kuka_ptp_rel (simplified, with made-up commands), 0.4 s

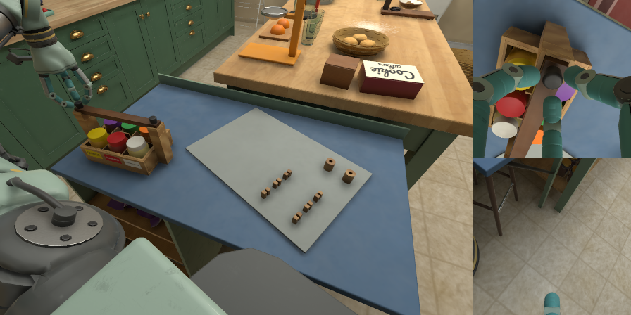R joints 131 26 100 126 25 129 54, 289 -435 199, 64 52 -56, 54 -83 -15, 142, tips 0 -82 147, 71 41 147, -71 41 147. L joints 52 95 -38 63 -142 132 -9, 260 747 170, 0 -1 -100, 33 94 -1, 25, tips 0 20 146, 18 -10 147, -18 -10 147. Torso joints 287. Base. Head 38 46. Camera 87 50 524, 55 42 -72, 61 -79 0

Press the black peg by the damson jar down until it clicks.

L: PTP_REL {A1 0.64, A2 0.51, A3 -2.96, A4 0.47, A5 3.47, A6 -3.24, A7 2.26}
L: GRIP(25.6)
